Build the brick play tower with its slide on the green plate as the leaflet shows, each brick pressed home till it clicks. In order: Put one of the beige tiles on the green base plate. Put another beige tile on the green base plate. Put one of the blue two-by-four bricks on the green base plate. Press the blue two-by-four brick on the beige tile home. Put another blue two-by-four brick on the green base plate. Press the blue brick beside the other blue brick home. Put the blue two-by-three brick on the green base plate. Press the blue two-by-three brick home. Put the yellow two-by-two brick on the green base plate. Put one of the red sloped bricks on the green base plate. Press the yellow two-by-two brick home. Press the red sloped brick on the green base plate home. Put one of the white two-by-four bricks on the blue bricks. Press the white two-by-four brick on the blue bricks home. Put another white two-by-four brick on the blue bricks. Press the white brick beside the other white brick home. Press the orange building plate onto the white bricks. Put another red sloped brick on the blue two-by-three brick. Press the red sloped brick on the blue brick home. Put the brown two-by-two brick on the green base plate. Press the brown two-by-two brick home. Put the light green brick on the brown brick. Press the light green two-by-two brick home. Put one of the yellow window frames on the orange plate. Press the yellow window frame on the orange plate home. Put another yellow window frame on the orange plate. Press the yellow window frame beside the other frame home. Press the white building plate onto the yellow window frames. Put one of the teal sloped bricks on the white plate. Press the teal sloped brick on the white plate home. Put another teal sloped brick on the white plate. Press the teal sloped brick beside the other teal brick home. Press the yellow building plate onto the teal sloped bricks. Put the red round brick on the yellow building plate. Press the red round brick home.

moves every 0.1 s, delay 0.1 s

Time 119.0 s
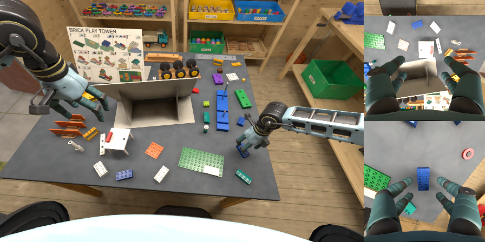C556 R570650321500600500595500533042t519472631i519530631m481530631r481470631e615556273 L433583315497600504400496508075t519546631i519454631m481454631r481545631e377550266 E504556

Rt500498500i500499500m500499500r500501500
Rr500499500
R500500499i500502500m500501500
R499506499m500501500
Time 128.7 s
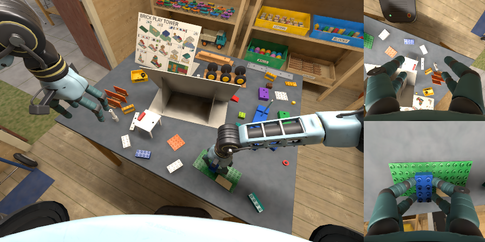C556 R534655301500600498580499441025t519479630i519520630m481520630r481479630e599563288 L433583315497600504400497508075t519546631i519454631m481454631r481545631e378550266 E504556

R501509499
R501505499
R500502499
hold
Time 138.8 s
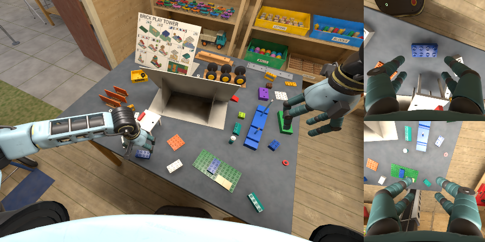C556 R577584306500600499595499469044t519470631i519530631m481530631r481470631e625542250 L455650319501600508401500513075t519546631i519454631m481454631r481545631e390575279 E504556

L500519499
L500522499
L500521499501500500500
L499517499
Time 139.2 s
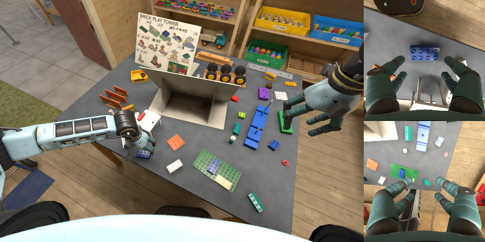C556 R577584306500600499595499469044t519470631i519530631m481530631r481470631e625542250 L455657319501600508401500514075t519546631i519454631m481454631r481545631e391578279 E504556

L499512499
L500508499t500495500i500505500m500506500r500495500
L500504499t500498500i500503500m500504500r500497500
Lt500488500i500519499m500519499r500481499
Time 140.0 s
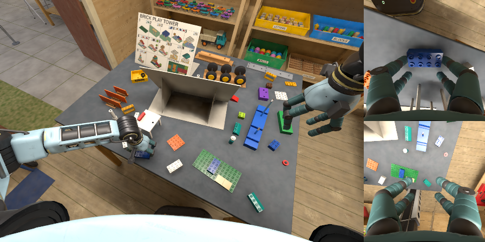C556 R577584306500600499595499469044t519470631i519530631m481530631r481470631e625542250 L455661319501600509401500513061t519539631i519462631m481465631r481536631e392580279 E504556

Lt500475494i500540487m500535488r500464488
Lt500481496i500531492m500520493r500479493
Lt500488499i500522496m500499501r500501501
Lt500492500i500516498m500485506r500515506
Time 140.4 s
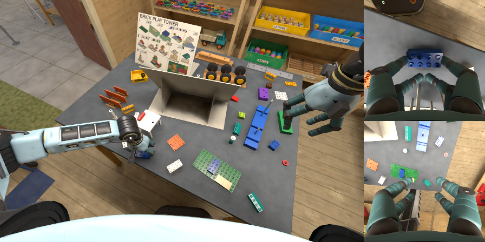C556 R577584306500600499595499469044t519470631i519530631m481530631r481470631e625542250 L455661319501600509401500513057t519537631i519463631m481493624r481507624e392580279 E504556

Lt500495500i500512499m500482506r500518506
Lt500496500i500509499m500485504r500515504
Lt500497500i500506500m500488502r500512502
Lt500498500i500505500m500491501r500509501
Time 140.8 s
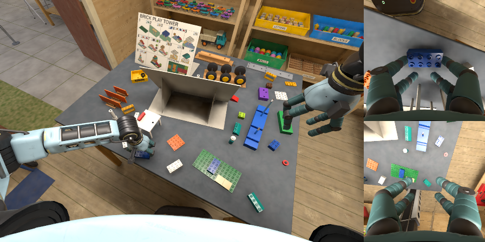C556 R577584306500600499595499469044t519470631i519530631m481530631r481470631e625542250 L455661319501600509401500513059t519538631i519463631m481476630r481525630e392580279 E504556

L500498499t500499500i500503500m500493501r500507501
L500494499i500503500m500495500r500505500
L504489496500503500500t500496500i500507500m500501500r500499500
L511483490500508500500t500492499i500512498m500507498r500493498
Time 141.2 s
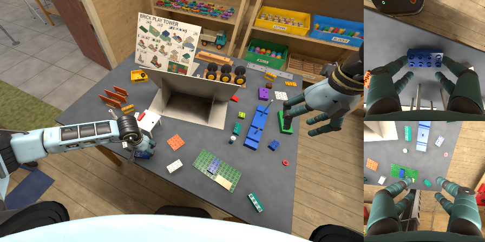C556 R577584306500600499595499469044t519470631i519530631m481530631r481470631e625542250 L455660319501600509401500514060t519539631i519463631m481468631r481532631e392579279 E504556

L518480485500519500500t500488499i500518497m500514497r500486497
L520480483500533500500i500518497e502493508
L521481483500546500500t500492499i500514498m500504499r500496499e503491510
L522481483500555500500t500494499i500510498m500495501r500504501e504490512
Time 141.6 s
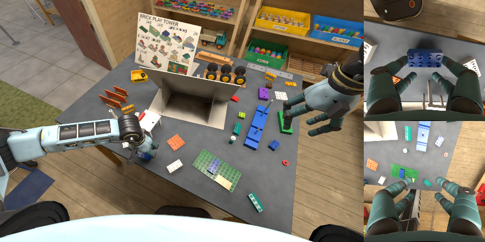C556 R577584306500600499595499469044t519470631i519530631m481530631r481470631e625542250 L461654315503600509408500538058t519538631i519464631m481479628r481521629e392577281 E504556

L523480483499560500500t500496500i500507499m500491502r500509502
L524480483499562500500t500497500i500505499m500491502r500509502
L524480483500563500500t500498500i500504500m500493501r500508501
L525480484500564500500t500498500i500503500m500494501r500506501
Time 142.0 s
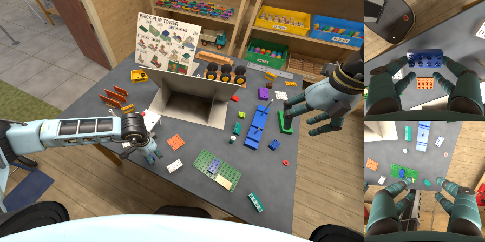C556 R577583306500600499595499469044t519470631i519530631m481530631r481470631e625542250 L469647309508600504453500588060t519539631i519463631m481472630r481529630e394574285 E504556

L526481485500563500500t500497500i500505500m500498500r500502500e517491520
L527481486499563500500t500494500i500509499m500503500r500496500e522490523
L528481487499563500500t500491499i500515498m500510498r500490498
L528482487499563500500t500490499i500516498m500511498r500489498
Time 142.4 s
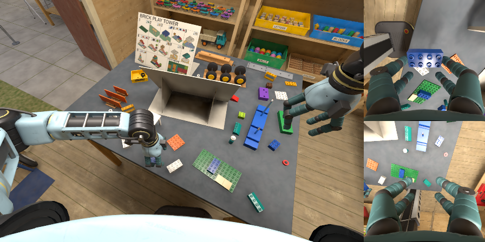C556 R577584306501600499595499469044t519470631i519530631m481530631r481470631e625542250 L478641304508600498525500597059t519539631i519463631m481470631r481530631e401571293 E504556

L529483489500563499500t500489499i500516498
L530484490500563499500t500492500i500513499m500501500r500499500
L531485492500563499500t500494500i500510499m500496501r500504501
L532486494500563500500t500495500i500508500m500494502r500506502
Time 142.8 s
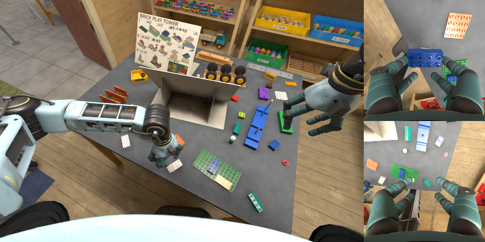C556 R576584306501600499595499469044t519470631i519530631m481530631r481470631e625542250 L488635301505600492584500554059t519538631i519463631m481478629r481522629e412569300 E504556

L534488497499563500500t500496500i500507499m500494501r500506501
L534491501500563500500i500506500m500495501r500505501
L534494504499563499500t500497500m500496501r500504501
L533497507500563499500i500505500r500504501
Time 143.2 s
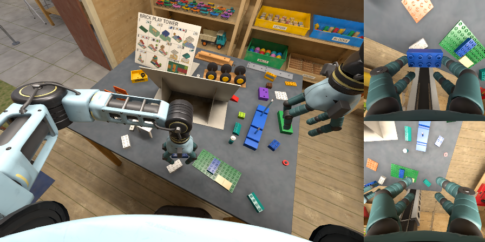C556 R576584306501600499595499469044t519470631i519530631m481530631r481470631e625542250 L500631301497600491599501483060t519538631i519463631m481472631r481528631e427566306 E504556

L533500509500563499500m500497500r500503500
L532504510500563499500t500496500i500507500m500499500r500501500
L531509510500563499500t500495500i500509499m500502499r500498499
L529514510500563499500t500493500i500512499m500506499r500494499
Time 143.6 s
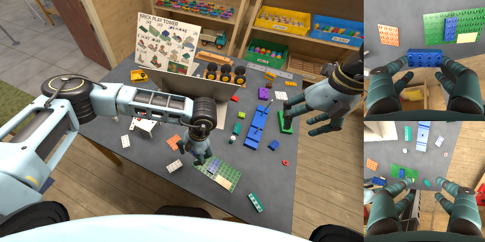C556 R576584306500600499595499469044t519470631i519530631m481530631r481470631e625542250 L511632304492599494562500421060t519538631i519462631m481469631r481531631e442564308 E504556

L525519509500563499500t500492499i500513498m500507499r500493499
L521524508500563499500i500512498m500505499r500495499
L516527505500561499500t500494499i500510499m500501500r500499500
L511527503500556499500t500495499i500508499m500497500r500503500
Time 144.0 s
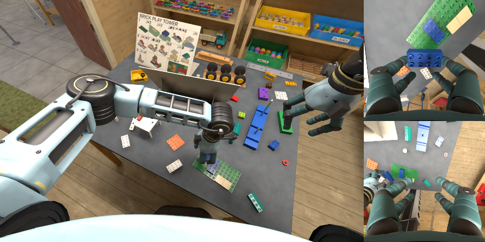C556 R576584306500600499595499469044t519470631i519530631m481530631r481470631e625542250 L520639308490599500493499400059t519538631i519463631m481475630r481525630e452565307 E504556

L506527502500545499500t500496500i500507500m500495501r500504501
L503527501500531499500t500496500i500506499r500505500
L501523500500519499500t500497500m500496500
Li500505499m500497500r500503500
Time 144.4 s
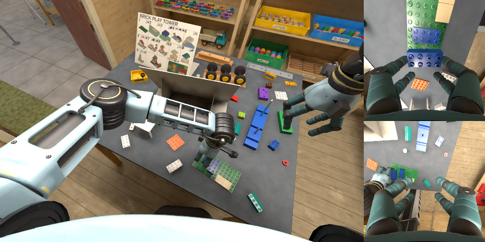C556 R576584306500600499595499469044t519470631i519530631m481530631r481470631e625542250 L522648309491600505446499416060t519538631i519462631m481471631r481529631e455568306 E504556

L500505499
Lt500495500i500509499m500502500r500498500
Lt500493500i500513499m500506500r500494500
Lt500492500i500514499m500507499r500493499
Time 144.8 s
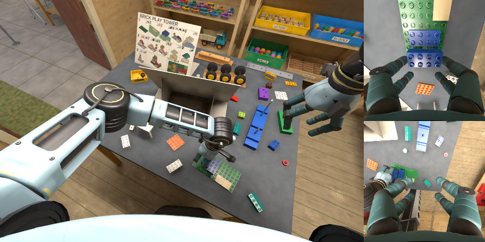C556 R576584306500600499595499469044t519470631i519530631m481530631r481470631e625542250 L523651309492600505442499419059t519538631i519463631m481470631r481530631e455569305 E504556

L499500499t500493499i500511499m500504499r500496499
L498503499t500494500i500509500m500499500r500501500
L498507500501499499500t500495500i500507500m500496501r500504501
L498512500t500496500i500506500m500495501r500505501
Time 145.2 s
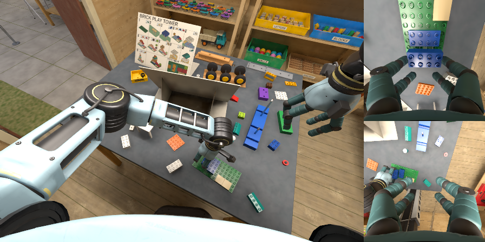C556 R576584306500600499595499469044t519470631i519530631m481530631r481470631e625542250 L522651309492600505442499419059t519538631i519463631m481474630r481526630e455569305 E504556

L498516500
L498516499t500497500i500506499m500497500r500503500
L499513499
Lt500496500i500508499m500501500r500499500
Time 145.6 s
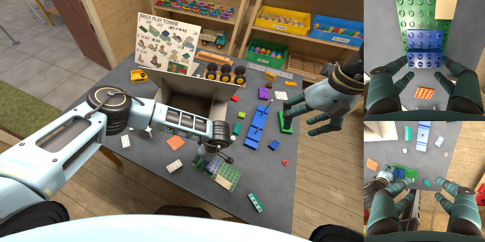C556 R576584306500600499595499469044t519470631i519530631m481530631r481470631e625542250 L522656309493600506443500418060t519538631i519462631m481470631r481530631e456572304 E504556

L499503499t500493499i500511499m500505499r500496499
Lt500491499i500514499m500507499r500493499
Li500513499
Lt500494500i500511499m500501500r500499500
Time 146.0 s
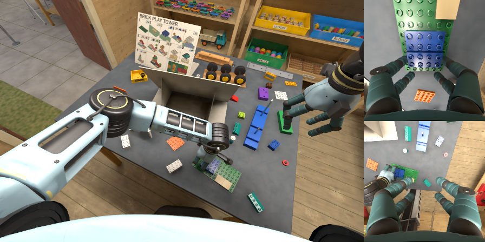C556 R576584306500600499595499469044t519470631i519530631m481530631r481470631e625542250 L522658309493600506443501418059t519538631i519463631m481474630r481526630e456572304 E504556

Lt500495500i500509499m500497500r500502500
Lt500496500i500507500m500495501r500505501
L500499499t500497500i500506500m500495501r500505501
L500500499m500496501r500504501
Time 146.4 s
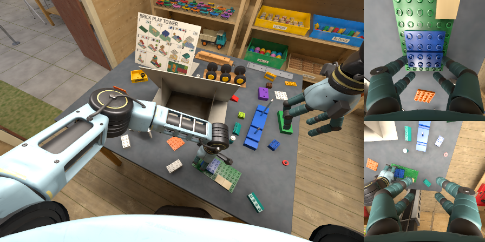C556 R576584306500600499595499469044t519470631i519530631m481530631r481470631e625542250 L522658309493600506443501418060t519538631i519462631m481471631r481528631e456572304 E504556

L500501499i500505499r500503500
L499502499t500496500i500507499m500500499r500500499
L499502499t500494499i500510498m500503499r500497499
L499502499t500492499i500513499m500506499r500494499
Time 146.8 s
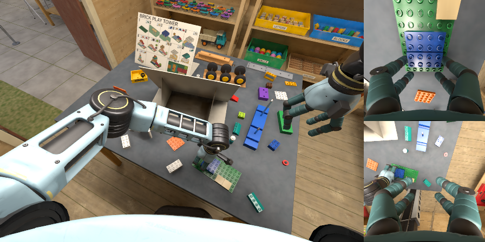C556 R576584306500600499595499469044t519470631i519530631m481530631r481470631e625542250 L522659309493600506443501418059t519538631i519463631m481470630r481530630e456573304 E504556

hold
Lt500494500i500511499m500502500r500498500
Lt500495500i500509499m500498500r500502500
Lt500496500i500507500m500496501r500504501
Lt500496500i500506500r500504501
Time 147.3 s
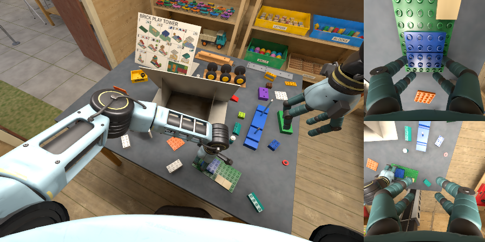C556 R576584306500600499595499469044t519470631i519530631m481530631r481470631e625542250 L522659309493600506443501418059t519538631i519463631m481474630r481527630e456573304 E504556

Lt500497500i500504500
Lt500499500i500502500m500501500r500499500
Lt500501500i500499500m500501499r500499499
Lt500503500i500497500m500499499r500501499
Lt500505500i500495500m500496500r500504500
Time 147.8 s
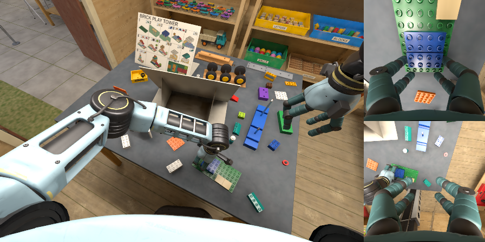C556 R576584306500600499595499469044t519470631i519530631m481530631r481470631e625542250 L522659309493600506443500418063t519540631i519461631m481472630r481529630e456573304 E504556

Lt500509500i500492500m500485501r500514501
Lt500504500i500496500r500514501
Lt500501500m500489500
L499498499t500498500
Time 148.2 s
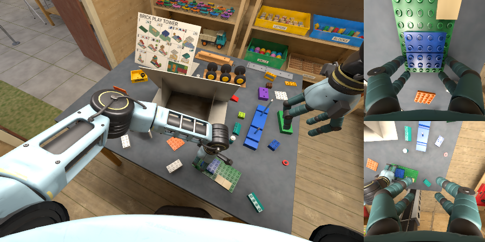C556 R576584306500600499595499469044t519470631i519530631m481530631r481470631e625542250 L522659309493600506443501418074t519546631i519456631m481459631r481541631e456573304 E504556

L499494499m500497500
L499488499
L499485499r500501500
L499484499
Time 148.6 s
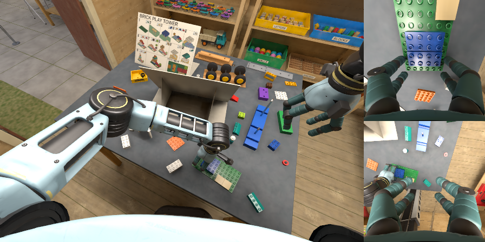C556 R576584306500600499595499469044t519470631i519530631m481530631r481470631e625542250 L522656309493600506443501418073t519545631i519456631m481456631r481543631e456571304 E504556

L499487500
L500491500t500494500i500506500m500506500r500494500
Lt500488500i500512500m500512500r500488500
Lt500488500r500488500
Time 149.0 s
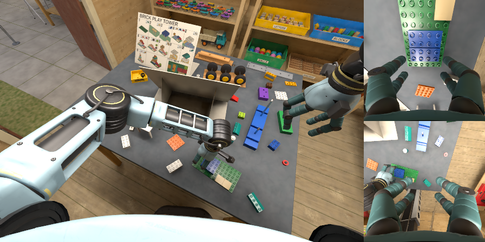C556 R576584306500600499595499469044t519470631i519530631m481530631r481470631e625542250 L523653309493600506443501418063t519539631i519460631m481460631r481539631e455570305 E504556

L499499499t500488500i500512500m500512500r500488500
Lt500488500i500512500m500512500r500488500
Lt500496499i500506499m500506499r500494499
L499499499t500487496i500520494m500520494r500480494
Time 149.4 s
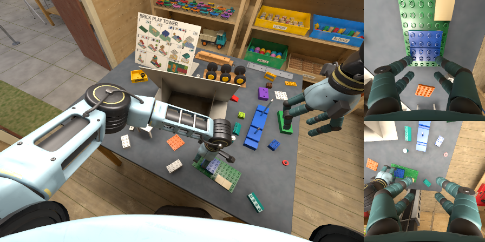C556 R576584306500600499595499469044t519470631i519530631m481530631r481470631e625542250 L523653309493600506443501418036t519526631i519473631m481473631r481526631e455569305 E504556

Lt500497499i500505499m500505499r500495499
Lt500488497i500518495m500518495r500483495
Lt500503502i500496502m500496502r500505502
Lt500499502i500500502m500500502r500501502
